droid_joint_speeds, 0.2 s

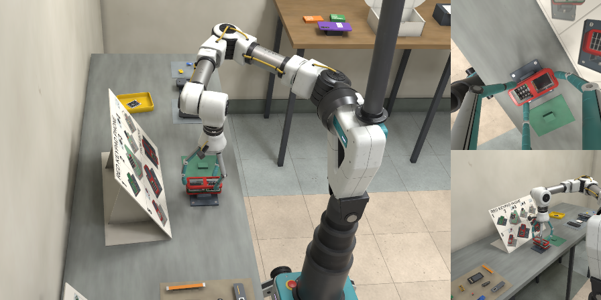R joints 103 45 -96 116 -85 87 -47, 424 -109 63, -1 1 -100, 46 -89 -1, 82, tips 0 -31 200, 67 39 199, -29 18 200. Torso joints 294. Camera 666 1150 1266, -17 -75 -64, -98 16 7

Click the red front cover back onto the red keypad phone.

[-0.02, 0.01, -0.01, 0.02, -0.02, -0.01, 0.01, 0.62, 0.000, 0.000, 0.000, 0.000, 0.000, 0.000, 0.000, 0.000, 0.000, 0.000]
